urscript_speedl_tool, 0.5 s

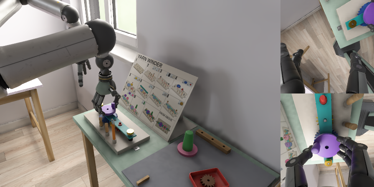R -159 540 868, -2 100 -1, -80 -3 -60, 65, tips 0 -43 145, 23 33 147, 0 40 147, -23 34 147. L -297 449 1021, 0 100 0, 9 0 -100, 126, tips 0 76 145, 23 -103 129, 0 -74 147, -23 -102 129. Base. Camera 1422, 0 47 88, 100 1 0

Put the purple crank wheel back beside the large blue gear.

speedl(in_tool([0.001, 0.000, 0.020, 0.00, 0.00, 0.00]), a=5) # right
rq_move(154) # right
set_thumb([0.000, 0.000, 0.000]) # right
set_index([0.000, 0.000, 0.000]) # right
set_middle([0.000, 0.000, 0.000]) # right
set_ring([0.000, 0.000, 0.000]) # right
speedl(in_tool([0.000, 0.000, 0.000, 0.00, 0.00, 0.00]), a=5) # left
rq_move(0) # left
set_thumb([0.000, 0.000, 0.000]) # left
set_index([0.000, 0.000, 0.000]) # left
set_middle([0.000, 0.000, 0.000]) # left
set_ring([0.000, 0.000, 0.000]) # left
set_base([0.000, 0.000, 0.000])
